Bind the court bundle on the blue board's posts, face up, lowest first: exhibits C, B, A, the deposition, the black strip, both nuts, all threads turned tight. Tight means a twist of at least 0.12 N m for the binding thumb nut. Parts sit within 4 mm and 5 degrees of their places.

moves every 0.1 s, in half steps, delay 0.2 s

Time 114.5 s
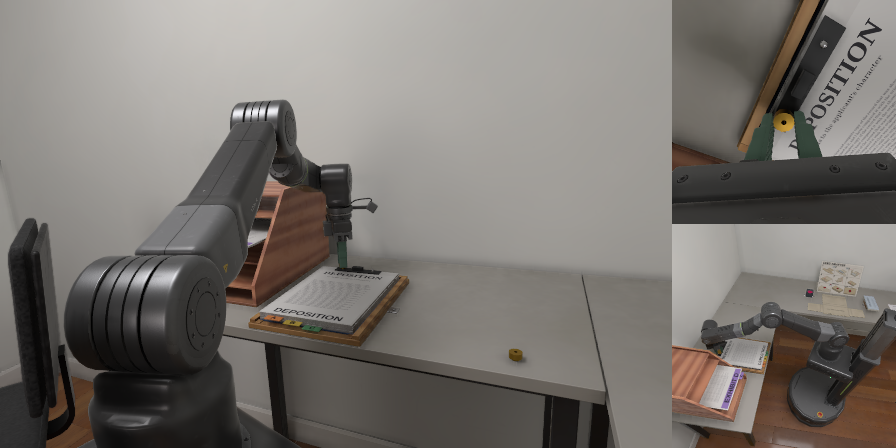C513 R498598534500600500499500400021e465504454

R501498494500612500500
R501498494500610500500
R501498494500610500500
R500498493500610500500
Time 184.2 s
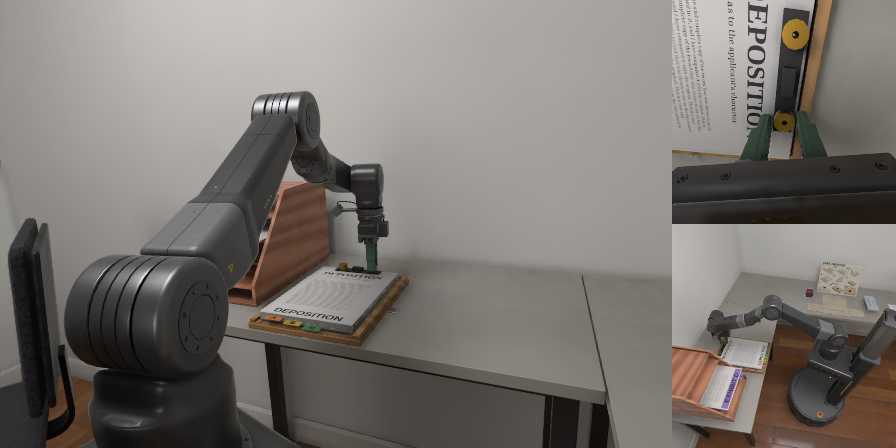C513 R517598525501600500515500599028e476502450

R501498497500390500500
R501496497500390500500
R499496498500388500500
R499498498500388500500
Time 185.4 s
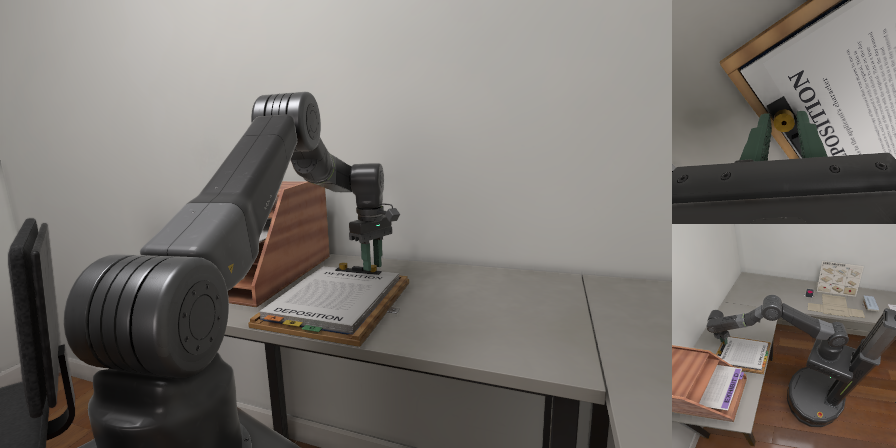C513 R517598525500600500429500429028e476502450

R501496497500390500500
R501496497500390500500
R499498498500390500500
R499498498500390500500
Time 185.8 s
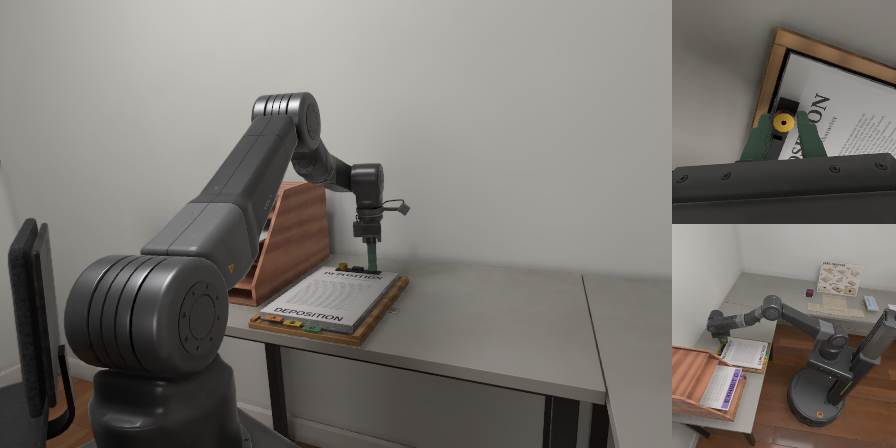C513 R517598525500600500504500400028e476502450

R501498497500390500500
R501498497500396500491
R501498497501434502500
R501498497501476502500
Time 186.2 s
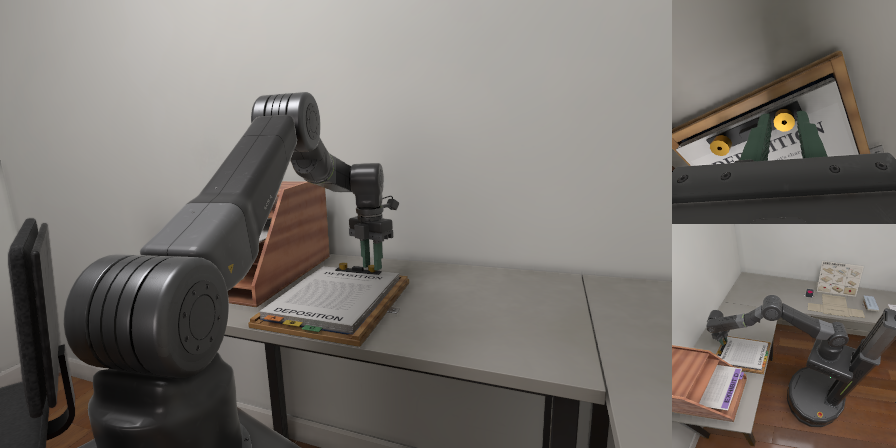C513 R517598525500600500577499436028e476502450

hold
hold
R501496497500500500495
hold
hold
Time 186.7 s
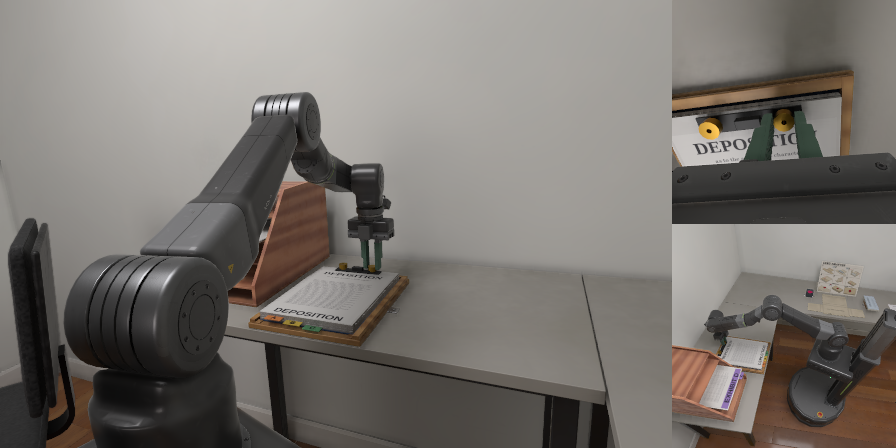C513 R517598525500600500588500452022e476502450

hold
R501498497500546500500
R501498497500592500500
R501498497500610500500
R501498497500610500500
R501498497500610500500
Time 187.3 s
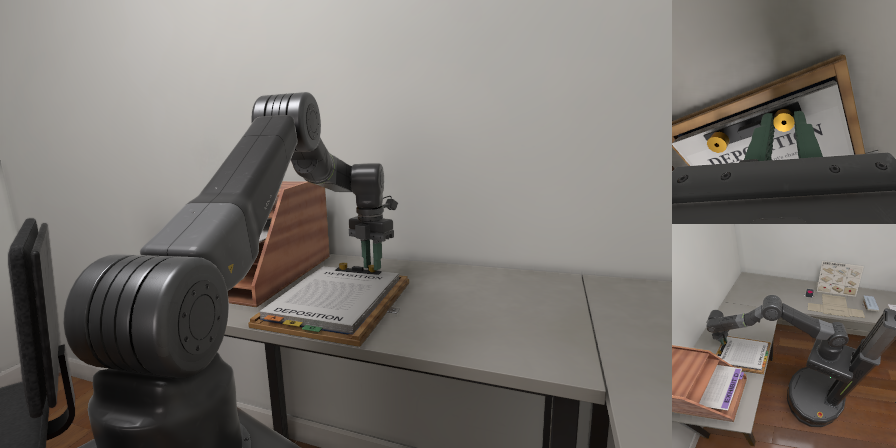C513 R517598525500600500559500419022e476502450

R501498497500610500500
R501498497500610500500
R501498497500610500500
R501498497500610500500
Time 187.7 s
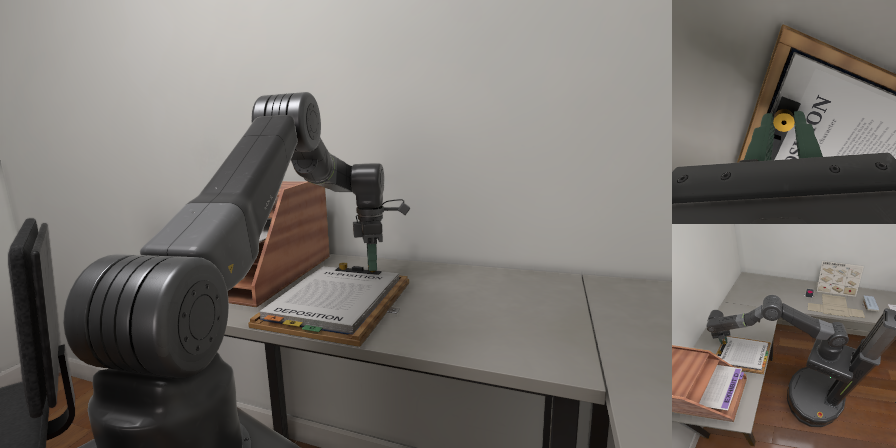C513 R517598525500600500490500400022e476502450

R501498497500610500500
R501498497500612500500
R499496496500612500500
R499498496500610500500
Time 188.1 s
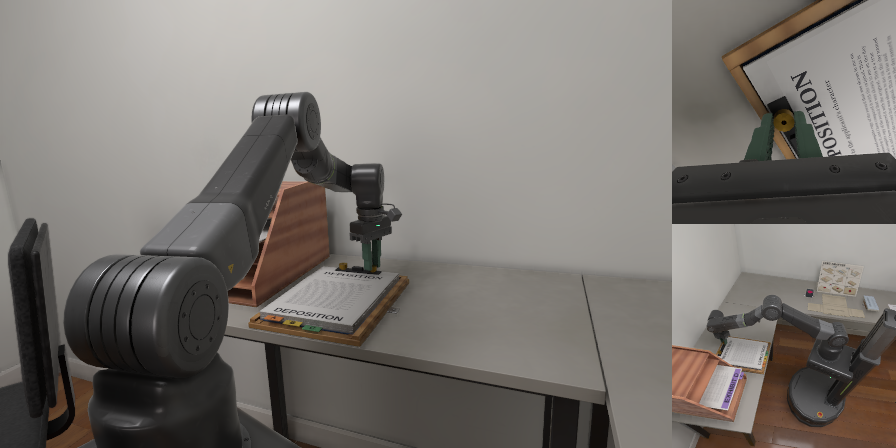C513 R517598525500600500420500440022e476502450

R501498497500610500500
R501496497500610500500
R501496497500610500500
R499496496500610500500
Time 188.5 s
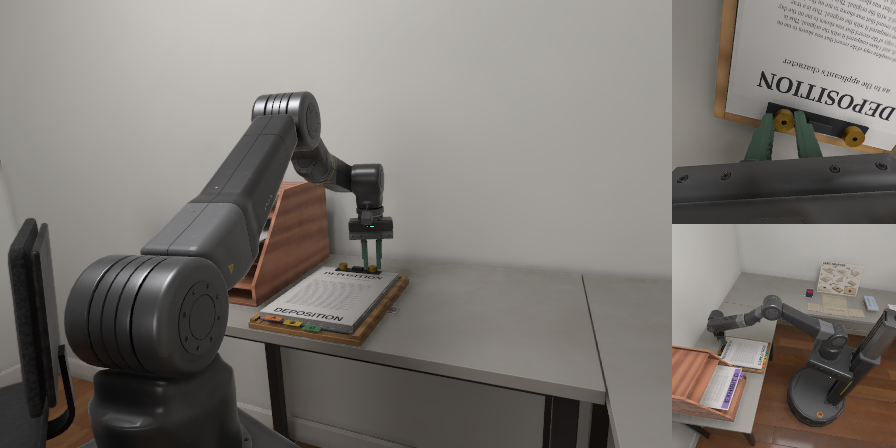C513 R517598525500600500405500530022e476502450

R499498496500610500500
R499496496500610500500
R501496497500610500500
R501496497500610500500
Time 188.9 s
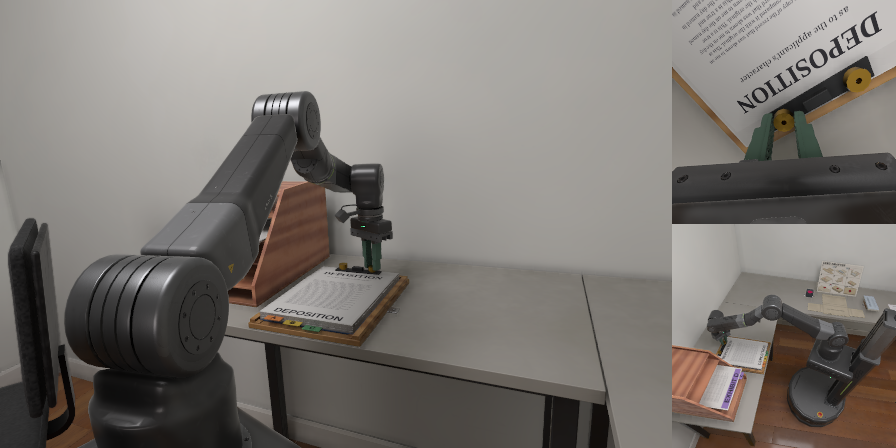C513 R517598525500600500449500586022e476502450

R501498497500610500500
R499498498500610500500
R499498498500612500500
R499498498500612500500
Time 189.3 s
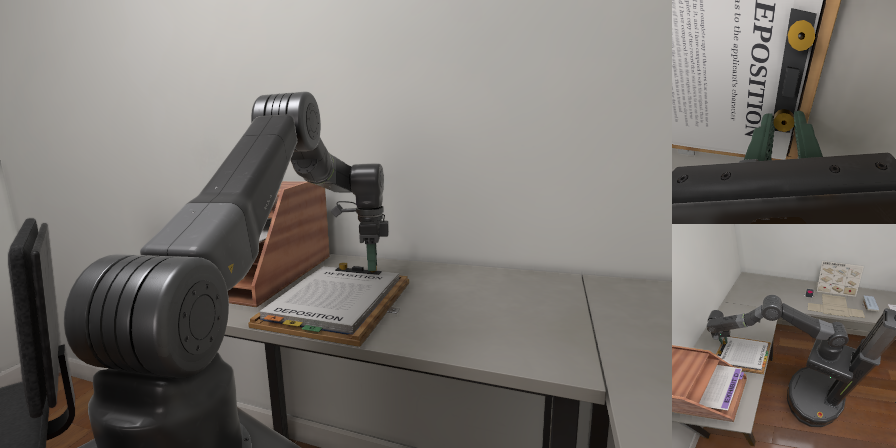C513 R517598525500600500539500592022e476502450

R501498497500610500500
R501498497500610500500
R501498497500604500510
R501498497500566500506
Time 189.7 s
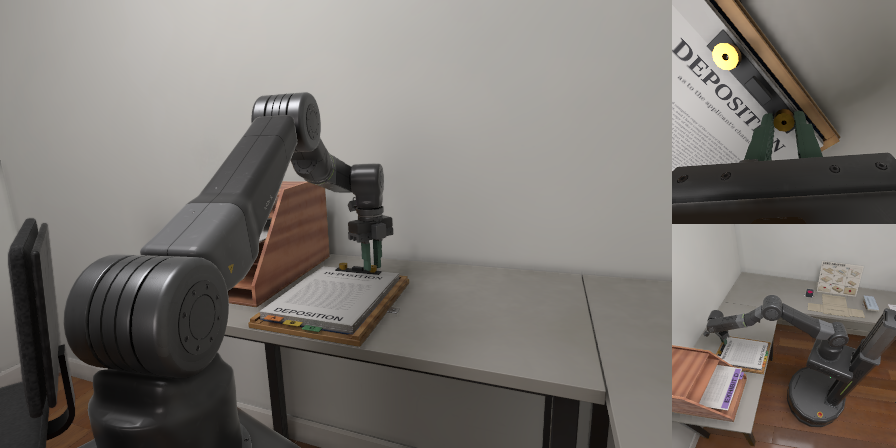C513 R517598525500600500590500543022e476502450

R501496497500524500500
hold
hold
hold
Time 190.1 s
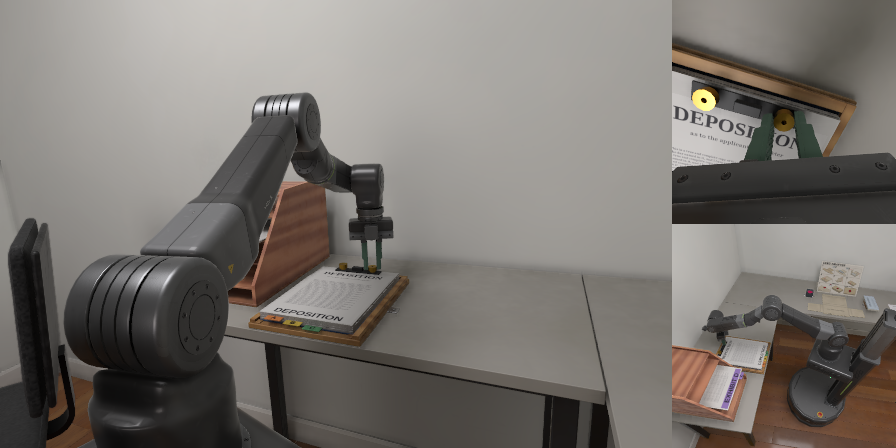C513 R517598525500600500600500494022e476502450

hold
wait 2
R499498498502456499500
R499498498500410500500
R498498497500392500500
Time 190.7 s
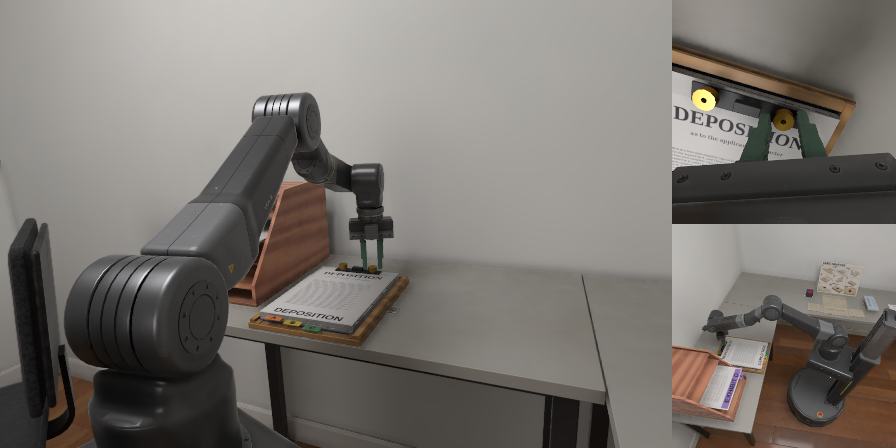C513 R517598525500600500600500498028e476502450

R501500497500390500500
R501498497500392500500
R501498497500392500500
R501498497500392500500
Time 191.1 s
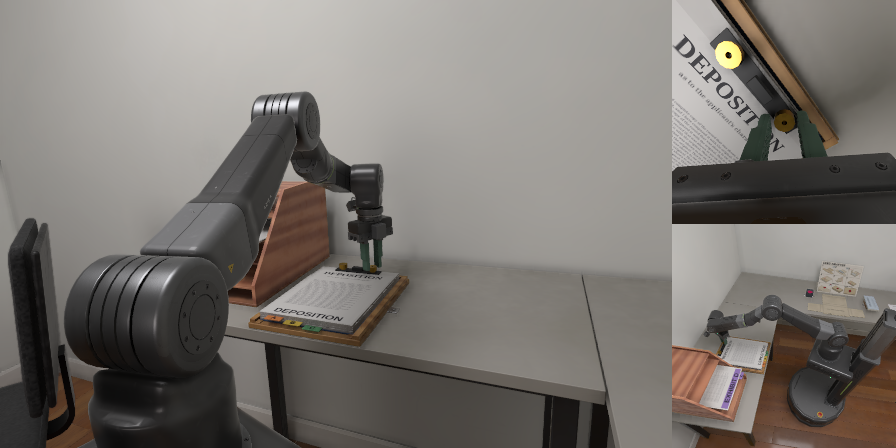C513 R517598525501600500578500563028e476502450

R499498496500392500500
R499498496498390501500
R501496497498390501500
R499498498500392500500
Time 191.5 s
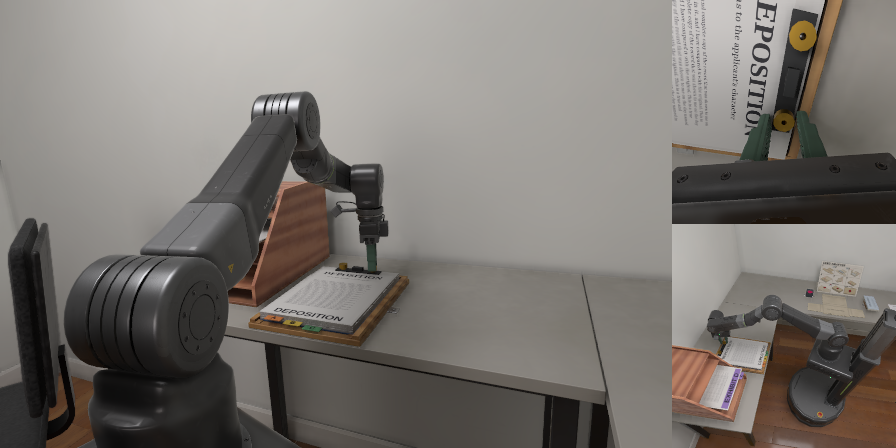C513 R517598525501600500507500600028e476502450

R499498498500392500500
R501496497500390500500
R501498497500390500500
R501498497500392500500
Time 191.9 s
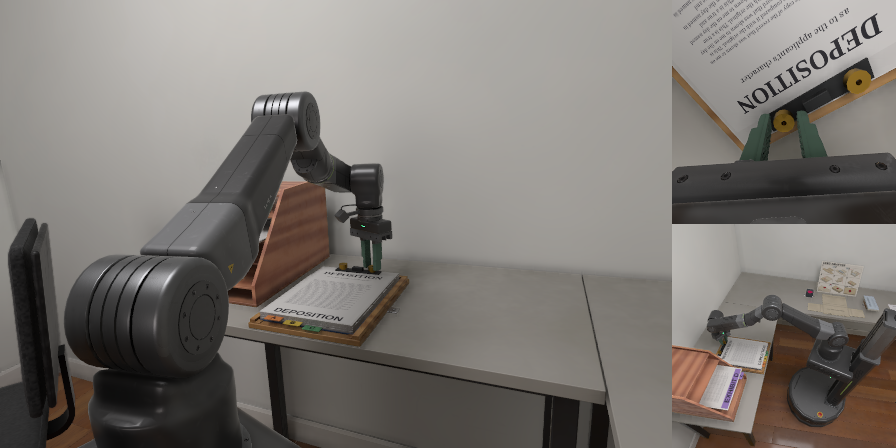C513 R517598525500600500432500573028e476502450

R499498498500392500500
R499498498500392500500
R501498497500392500500
R501498497500392500500
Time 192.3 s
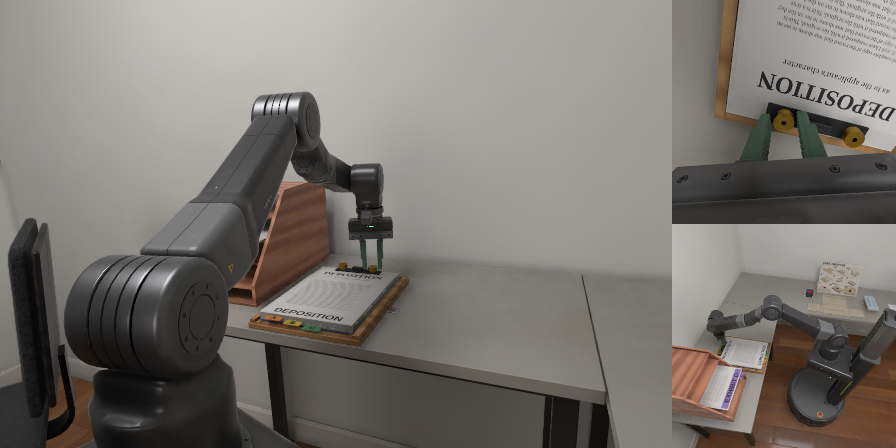C513 R517598525500600500400500499028e476502450

R501498497500390500500
R501498497500390500500
R501496497500392500500
R501496497500392500500
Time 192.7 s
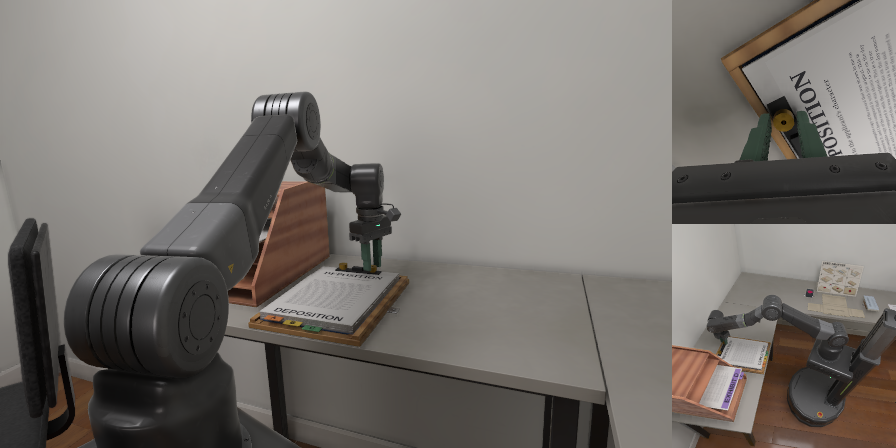C513 R517598525500600500433500426028e476502450

R499498498500392500500
R499498498500392500500
R499498498500390500500
R501498497500390500500
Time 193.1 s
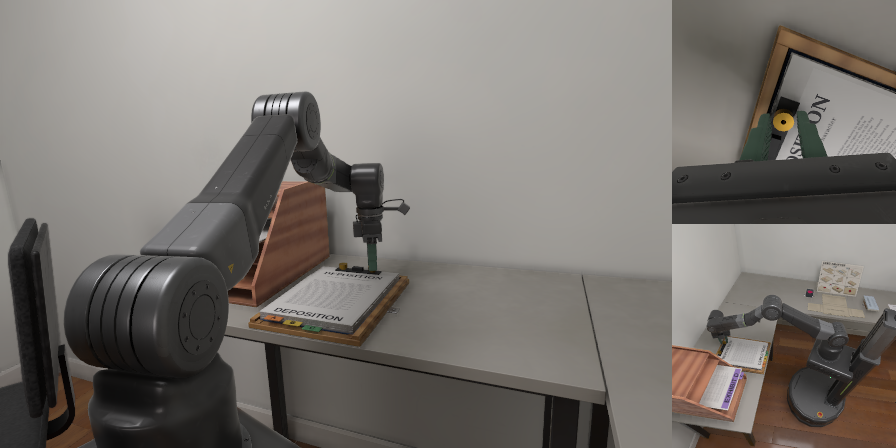C513 R517598525500600500508500400028e476502450

R501498497500398500491
R501498497501436502500
R501498497501476502500
hold
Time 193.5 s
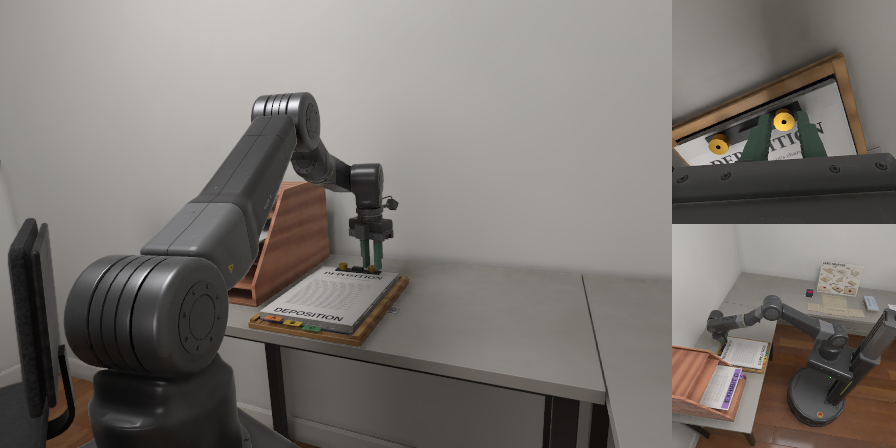C513 R517598525500600500581499441028e476502450

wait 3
R499496498500500500495
hold
hold
R501496497500544500500
R501496497500588500500
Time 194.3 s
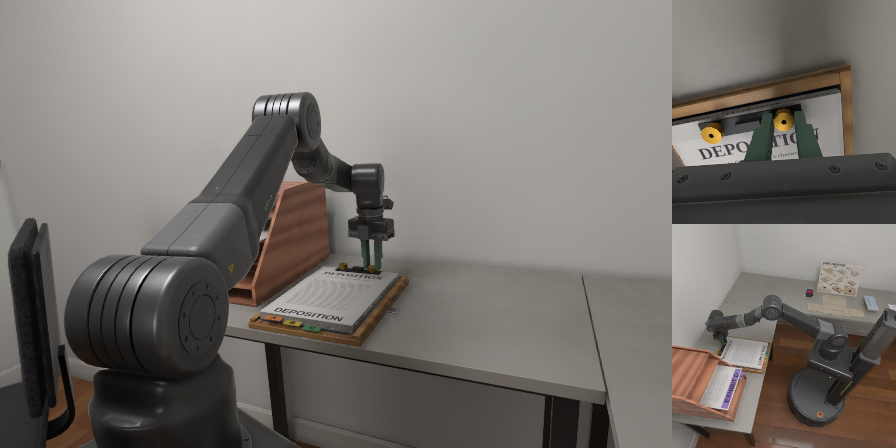C513 R517598525500600500584500445022e476502450

R501496497500604500500
R501496497500606500500
R501496497500606500500
R501496497500604500500
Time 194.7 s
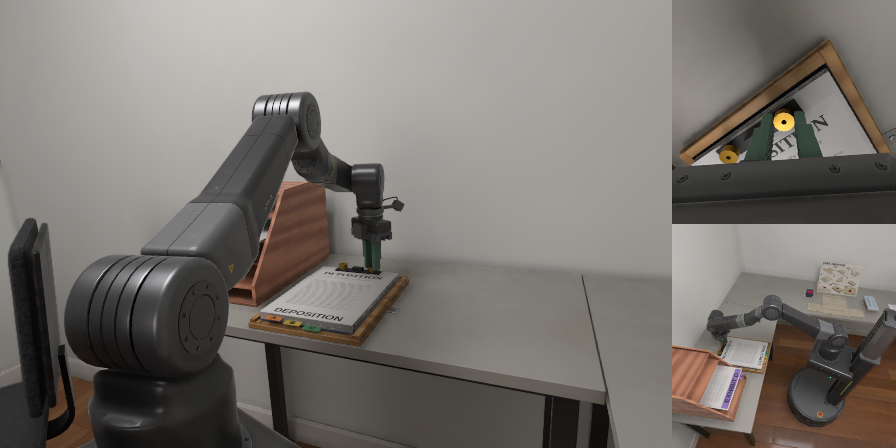C513 R517598525500600500537500407022e476502450

R501496497500604500500
R501496497500606500500
R501496497500606500500
R498496497500606500500
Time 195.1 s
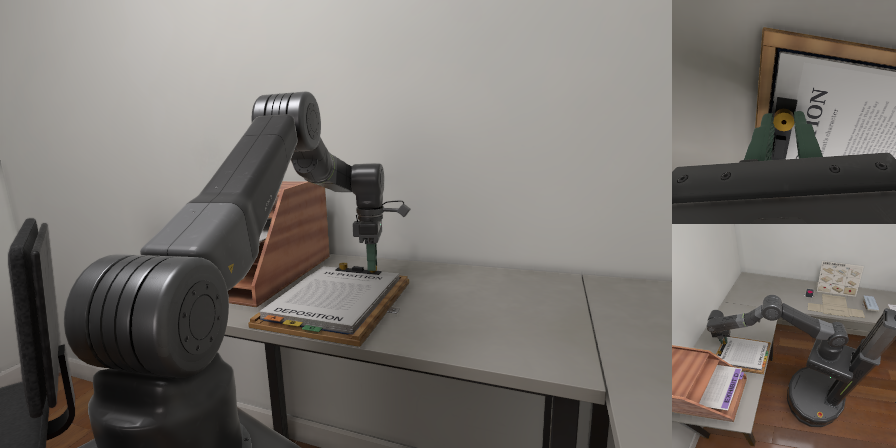C513 R517598525500600500460500408022e476502450

R498496497500606500500
R499496496500606500500
R499496496500606500500
R499496496500606500500
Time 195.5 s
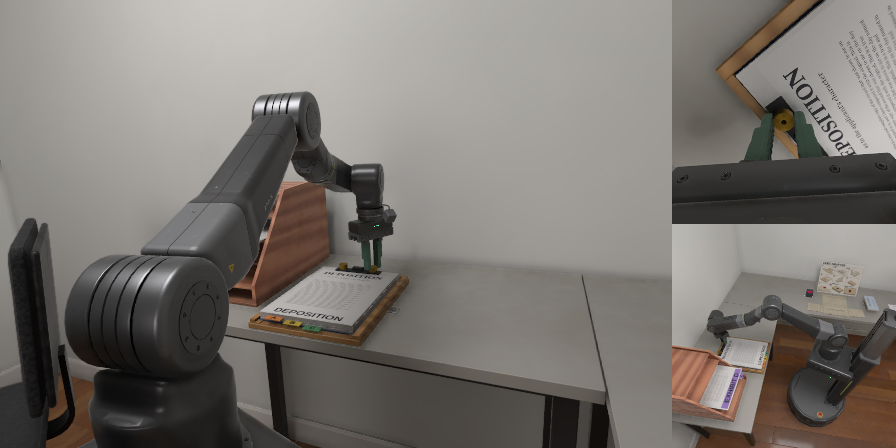C513 R517598525500600500407500464022e476502450

R499496496500606500500
R498496497500606500500
R498496497500606500500
R498496497500608500500
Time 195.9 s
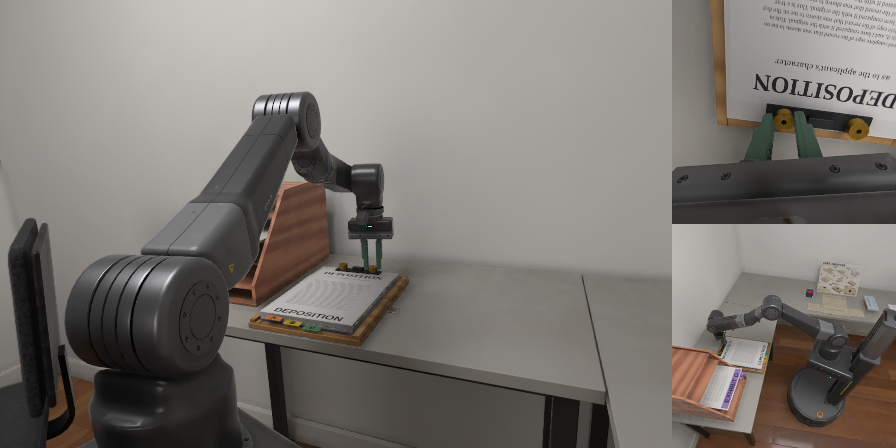C513 R517598525500600500409500541022e476502450

R498496497500608500500
R498496497500606500500
R501496497500608500500
R501498497502610499500
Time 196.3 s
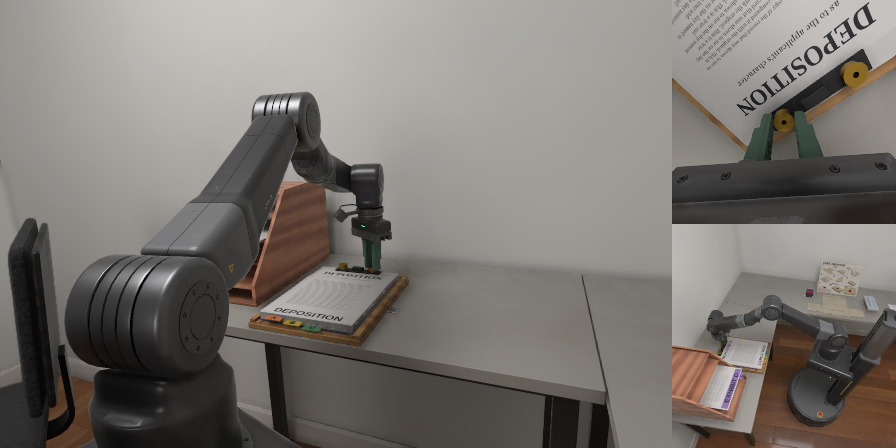C513 R517598525500600500455500590022e476502450

R501498497502610499500
R501498497500608500500
R502498496500610500500
R501498494500610500500
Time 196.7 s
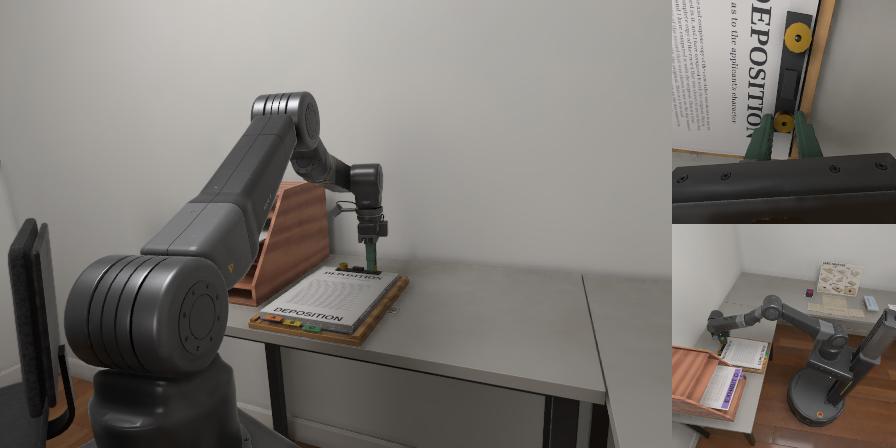C513 R517598525500600500541500591023e475502450

R501498494500608500500
R501498494500602500500
R499498496502566499500
hold
